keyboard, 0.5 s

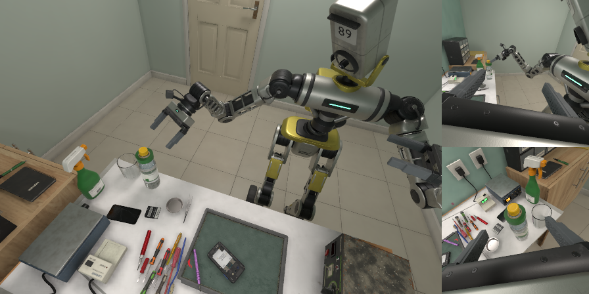R -178 537 547, -64 59 -50, -62 0 78, 110. L 459 350 349, -83 7 55, 55 13 82, 110. Camera 780, 5 73 68, 100 -7 0

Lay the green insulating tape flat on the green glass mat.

R> a11 f9 s9
